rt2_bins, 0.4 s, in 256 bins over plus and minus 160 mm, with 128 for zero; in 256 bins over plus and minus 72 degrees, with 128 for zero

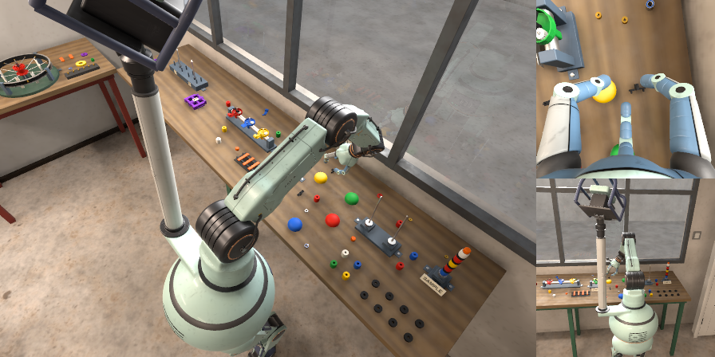R 588 129 71, 1 52 -85, 75 -57 -34, 49, tips 0 -32 147, 28 16 147, -28 17 147. Base. Camera -202 -365 1021, 42 49 -76, 76 -65 0

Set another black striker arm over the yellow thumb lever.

0 134 128 127 148 164 93 167 128 128 128 128 128 128 128 128 128 128 128 128
